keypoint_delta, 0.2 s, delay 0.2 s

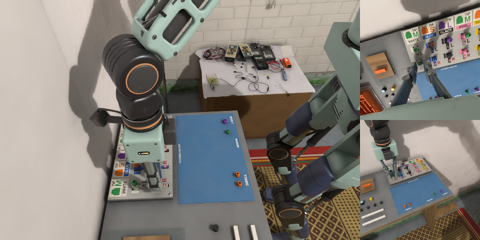R -70 468 287, 0 100 0, -3 0 100, 20. Base. Camera 514, -3 72 70, 100 4 0

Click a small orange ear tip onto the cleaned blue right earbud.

R526498504507500501495500499 B500500500
